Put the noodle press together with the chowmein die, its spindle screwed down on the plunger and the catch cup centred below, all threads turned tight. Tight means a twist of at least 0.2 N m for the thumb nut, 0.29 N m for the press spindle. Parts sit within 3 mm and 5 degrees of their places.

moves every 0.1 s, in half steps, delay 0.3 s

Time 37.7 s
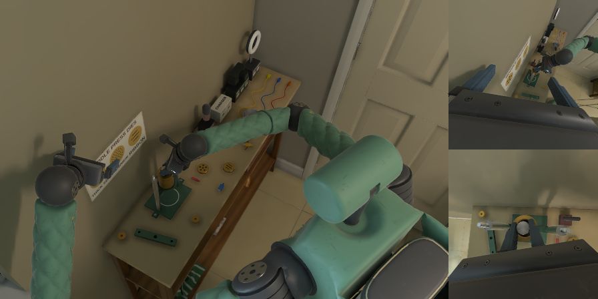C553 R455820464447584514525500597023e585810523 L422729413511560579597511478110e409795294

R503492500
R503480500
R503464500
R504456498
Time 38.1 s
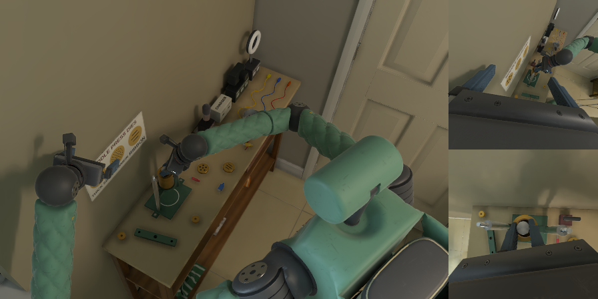C553 R455820464447584514525500597023e585810523 L422729413511560579597511478110e409795294

R504454498
R503454500
R503454500
R503458500
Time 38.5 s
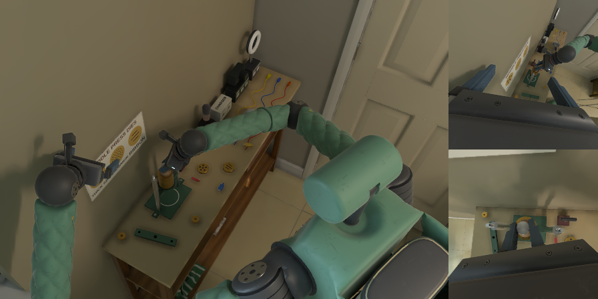C553 R455815464447584514525500597023e583808523 L422729413511560579597511478110e409795294

R503468500
R503478500
R503486500
R503492500
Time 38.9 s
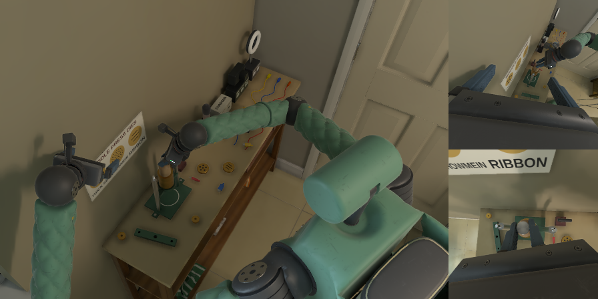C553 R455805464447584514525500597023e581803524 L422729413511560579597511478110e409795294

hold
hold
R504502498
R504506498
R503504500
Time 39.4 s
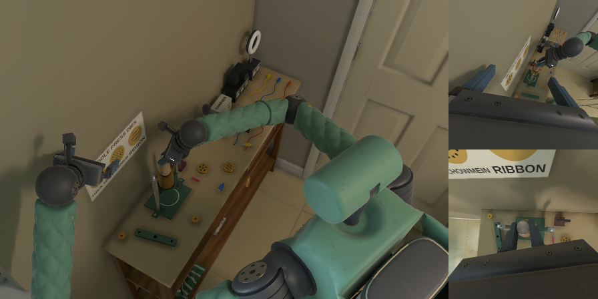C553 R455803464447584514525500597023e580802525 L422729413511560579597511478110e409795294

hold
hold
hold
R503498500
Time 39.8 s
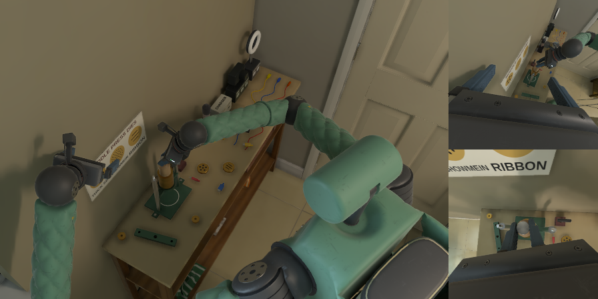C553 R455805464447584514525500597023e581802525 L422729413511560579597511478110e409795294

R503500500
R503500500
R503500500
R503502500
R503502500
R504502498
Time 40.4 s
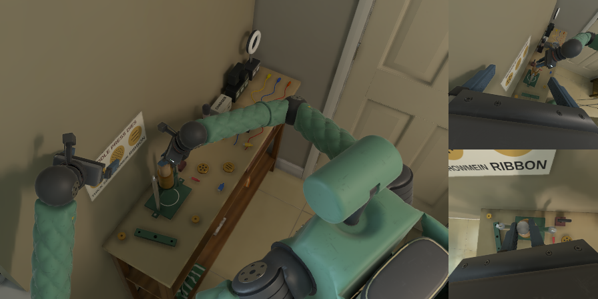C553 R455805464447584514525500597023e581803524 L422729413511560579597511478110e409795294

hold
R503500500
R503502500
R503502500
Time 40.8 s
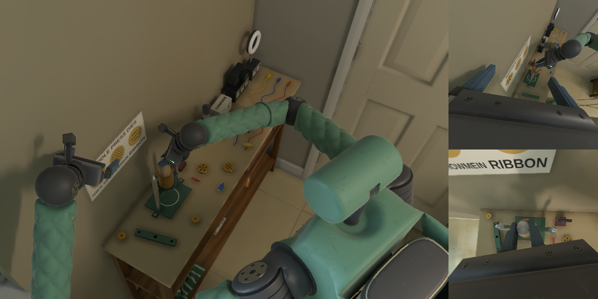C553 R455806464447584514525500597023e581803524 L422729413511560579597511478110e409795294

R503500500
R503500500
R503502500
R504502498
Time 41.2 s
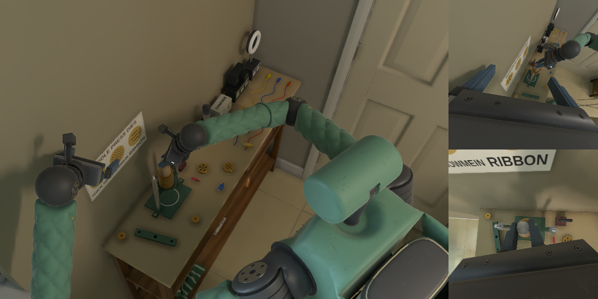C553 R455807464447584514525500597023e581804524 L422729413511560579597511478110e409795294

R504502498
R503500500
R503500500
R503502500
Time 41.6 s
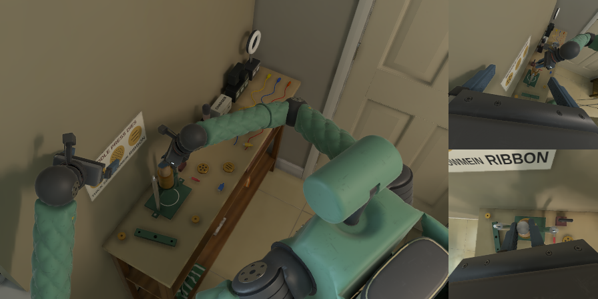C553 R455808464447584514525500597023e582804524 L422729413511560579597511478110e409795294

R503502500
R503502500
hold
R503500500
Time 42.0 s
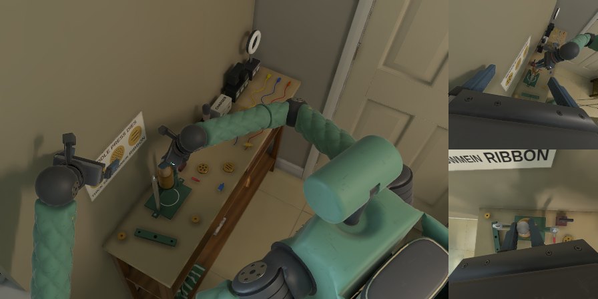C553 R455809464447584514525500597023e582805524 L422729413511560579597511478110e409795294

R503502500
R504502498
R504500498
R503500500
